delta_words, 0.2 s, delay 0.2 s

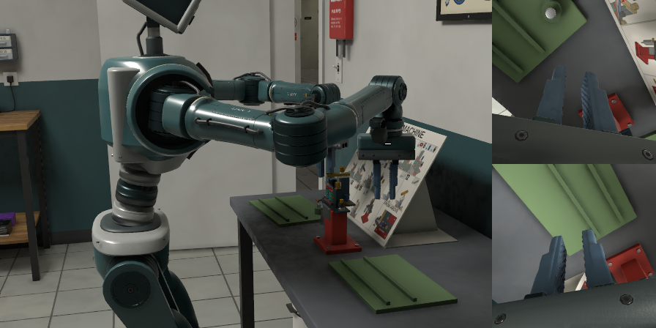R 276 340 1225, 0 100 -1, -99 0 14, 18. L 204 389 1613, 1 100 -1, 82 -1 -58, 18. Base. Camera 1379, -1 22 98, 100 3 0

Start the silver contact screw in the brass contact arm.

R right 0 L left 7 down 60 away 51 ccw 28
